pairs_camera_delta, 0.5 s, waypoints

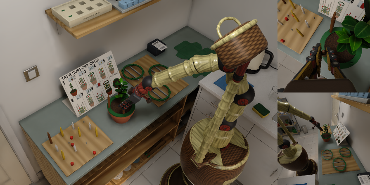R -93 75 1592, -54 45 71, 26 -72 65, 12. Camera 1463, 6 -66 -75

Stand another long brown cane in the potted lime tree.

position x=-1 y=+7 z=+8 grip=-12
